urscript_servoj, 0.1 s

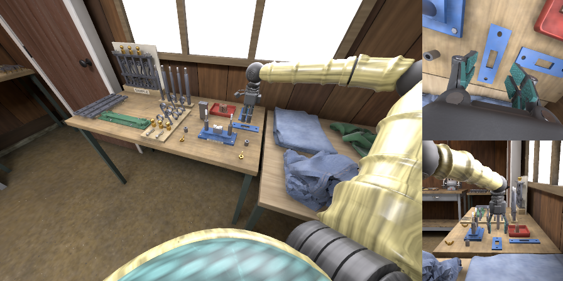R joints 141 62 36 104 -70 -79 -20, 687 -469 78, -1 0 -100, 76 -65 0, 68. Torso joints 458. Base. Head -21 42. Camera 128 -32 513, 69 -27 -67, -37 -93 0
servoj([2.4639, 1.0804, 0.6196, 1.8185, -1.2289, -1.3768, -0.3516])
rq_move(100)
set_torso([0.458])
set_base([0.000, 0.000, 0.0000])
set_head([-0.3747, 0.7387])

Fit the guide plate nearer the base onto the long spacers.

servoj([2.4357, 1.0848, 0.6056, 1.8325, -1.2546, -1.3331, -0.3404])
set_base([0.000, 0.000, -0.0001])
